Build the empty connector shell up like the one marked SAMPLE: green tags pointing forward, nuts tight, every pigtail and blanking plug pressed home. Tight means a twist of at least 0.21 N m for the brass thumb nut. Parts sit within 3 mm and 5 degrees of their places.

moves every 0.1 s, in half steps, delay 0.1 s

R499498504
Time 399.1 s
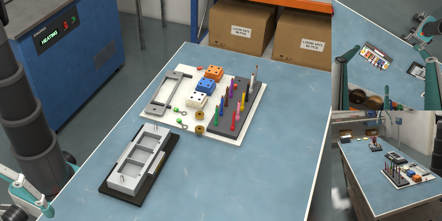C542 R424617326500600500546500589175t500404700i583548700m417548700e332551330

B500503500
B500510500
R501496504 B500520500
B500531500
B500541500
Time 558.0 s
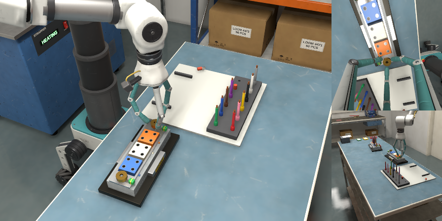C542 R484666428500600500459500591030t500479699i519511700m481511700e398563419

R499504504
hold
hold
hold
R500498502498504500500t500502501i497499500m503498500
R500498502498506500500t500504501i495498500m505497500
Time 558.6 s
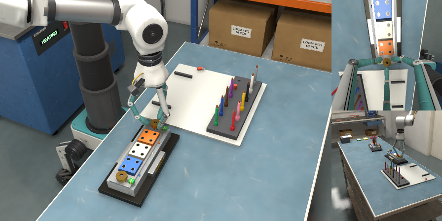C542 R484667428500600500447500585030t500479699i519511700m481511700e398564419

R499498504498512500500t500505500i495497500m505497500
R499498504500524500500t500506500i499499500m501499500
R499498504500562500500t500504498i495497498m505497498
R500498502500600500500t500508497i489495496m510494496e496504501
R497498503500630500500t500511496i483493494m514490494
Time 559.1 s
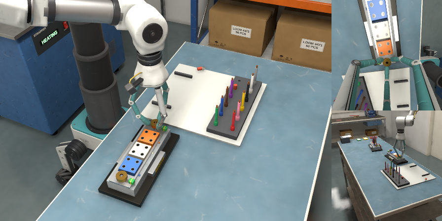C542 R484667428500600500461500592023t500483700i517509700m485510700e398564420

R500496502500640500500t500512496
R499496504500642500500m514491495
R499496504498642500500i484494495
R499496504498642500500
R499496504498644500500e495510503
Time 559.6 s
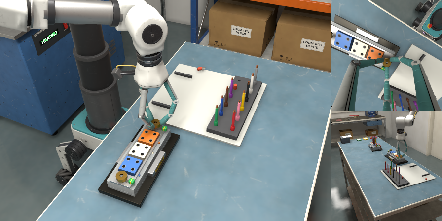C542 R484668428500600500556500583021t500483699i516508699m486509699e397567420

R501496502500644500500
R501496502500644500500
R501496502500644500500i484495495
R500496502500642500500
R500496502498642500500
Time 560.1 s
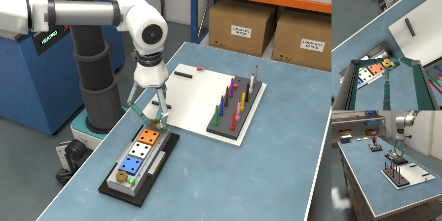C542 R484668428499600500600501492021t500483699i516508699m485509700e396570421

R500496502498642500500e493510504
R500496502498644500500
R500496502500644500500t500511497i483496495
R500496502500644500500
R500496502500644500500
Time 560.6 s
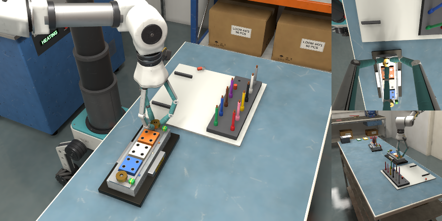C542 R484668428500600501533501406021t500483699i515509699m485509700e395574423

R500496502498644500500
R500496502498642500500e492514506
R498496501498642500500
R498496501500636500500
R498496501500596500500
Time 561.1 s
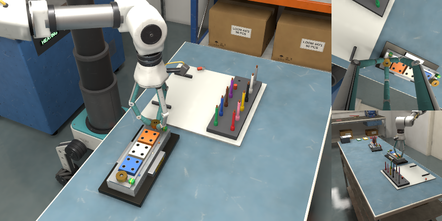C542 R484668428500600500442500418021t500484699i515509699m485509700e394577425

R498496501500552500500
hold
hold
hold
R497492503500482500500t500508498i489496496m512494496
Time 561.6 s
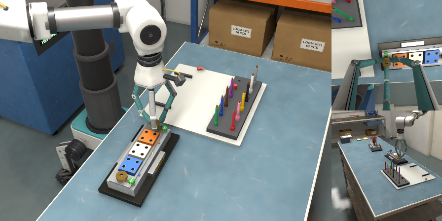C542 R484668428500600500413500450021t500483699i514509699m484508700e393579426

R497490503500460500500t500503499i496499499m504498499
R499490504500422500500t500499500i501500500m500501500
R499488504500390500500i501501500m499501500
R499490504500368500500t500499500i502501500m499502500e505472487
R500494502500360500500t500498500i502501500m498502500
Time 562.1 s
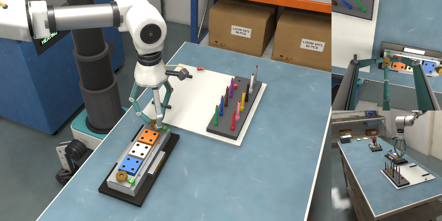C542 R484666428500600500445500416024t500482700i516510700m483509700e394577424

R500498502500360500500t500497500i503501500m498502500
R499498504500360500500
R499498504500360500500
R499498504500358500500
R500498502500358500500m500500499e504478491
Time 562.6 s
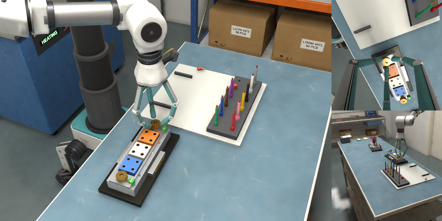C542 R484666428500600500535500406031t500479700i519511700m481511700e394573423

R500496502500358500500
R500496502500358500500
R499496504500358500500
R499498504500358500500
R500496502500360500500
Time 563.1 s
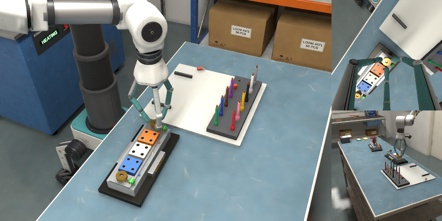C542 R484666428500600500600500494031t500479700i519511700m481511699e396569421

R498498501500360500500
R500498502500360500500e506480493
R499498504500358500500
R499496504500358500500
R499496504500358500500
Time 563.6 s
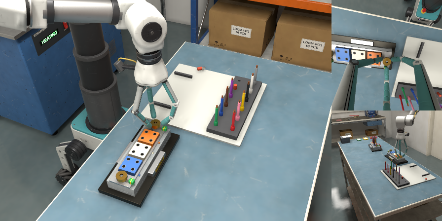C542 R484666428500600500565500576031t500479700i519511700m481511699e396566420

R500496502500358500500
R500498502500358500500
R498498501498366500500
R500502502498406500500
R497504503500450500500
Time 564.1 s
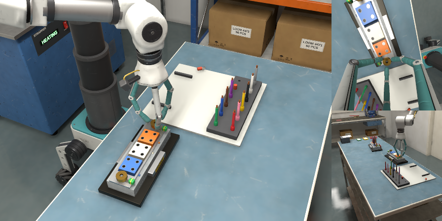C542 R484666428500600500459500591031t500479700i519511700m481511699e397564419

R499504504500484500500
hold
hold
hold
R500498502500504500500t500503500i497498500m502499500
R500498502500508500500t500505500i495497500m504498500
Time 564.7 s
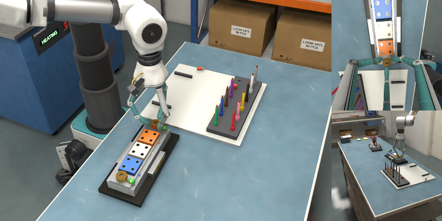C542 R484667428500600500447500585031t500479700i519511700m481511699e397564419

R500498502500514500500t500505500
R500496502500524500500t500501500i500499500m504498501e500494498
R499496504500560500500t500503499i496498498m502499499
R500498502498600500500t500507498i490495497m506496498
R499498504498630500500t500509497i487494496m509493496
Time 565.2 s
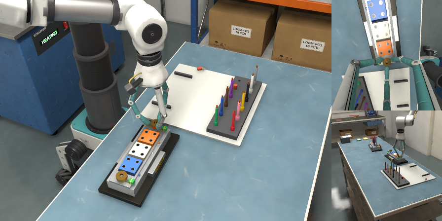C542 R484667428500600500461500592024t500482700i517509700m485510700e398564419

R500498502500640500500
R500496502500642500500m508492496
R500498502500642500500m507492497
R500498502500644500500m508492496e497510503
R500498502500644500500m507492497
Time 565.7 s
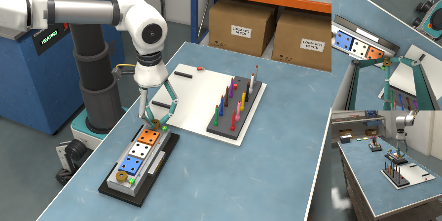C542 R484667428500600500556500583022t500483699i515509700m485510699e396567420

R500496502500644500500
R500498502500642500500t500510497i487493495m509491496
R500496502498642500500t500508497i488494496m508492497
R500498502498644500500
R500496502500644500500t500508498i489495497m507492497e495512505
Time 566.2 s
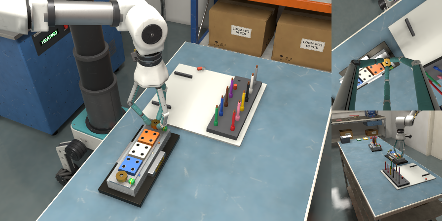C542 R484667428500600500600500493022t500483699i515509699m485509699e396570422

R500498502500644500500t500509498
R500496502500644500500t500510497i487494496m509491496
R499498504500642500500t500512496i486494495m511491495
R499496504500642500500t500511497i488494496m509492496
R499498504498642500500t500511497i487493496m511491496e494514507
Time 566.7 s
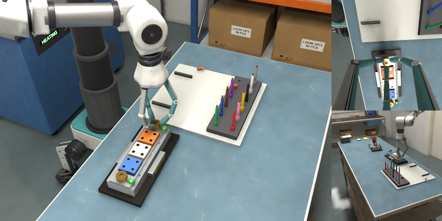C542 R484667428500600501542501409021t500483699i514509699m485508699e395574423

R499498504498644500500t500508498i491494497m507493497
R499498504498644500500t500509497i490493496m509492496
R499498504500644500500t500510497i488493496m511491496
R499496504500636500500t500511497i486492495m512490495
R499498504500596500500
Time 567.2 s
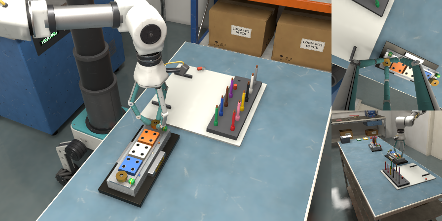C542 R484667428500600500442500419021t500483699i515509700m485509699e393578425

R499498504500550500500t500509497i489493495m509491496
Rt500507498i491494497m507492497
R499498504500504500500t500508498m508492497
Rt500508498m507492497
hold
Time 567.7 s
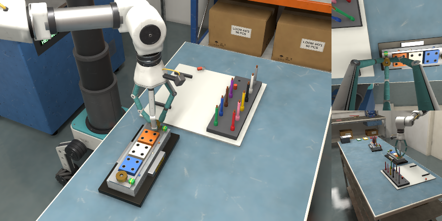C542 R484667428500600501413500450022t500483699i515509700m485509699e393580426

R499496504500496500500t500506499i493495498m505494498
R499494504498484500500t500502499i498498499m502498499e501490494
R499492504498462500500t500499500i501500500m499500500
R499490504498426500500t500499500i501501500m499501500
R499490504500392500500t500498500i501500500m498501500
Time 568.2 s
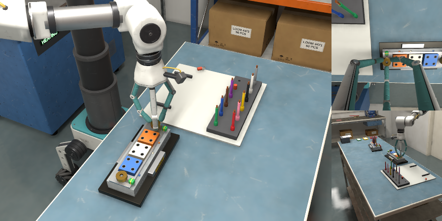C542 R484667428500600500421500439024t500482699i516510700m484509699e393579426

R500494502500370500500t500497500i502501500m498502500
R500496500500362500500
R498498500500360500500t500498500e503474488
R500496502500360500500m499500500
R499496504500358500500
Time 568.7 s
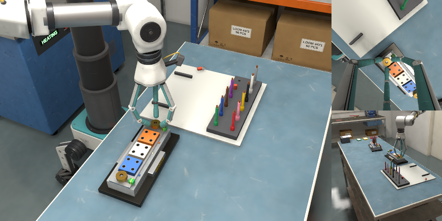C542 R484666428500600500514500401030t500478699i518511700m482511699e394574423

R499496504500358500500
R500498502500358500500
R498498501500360500500
R498498501500358500500e504482493
R500496502500358500500
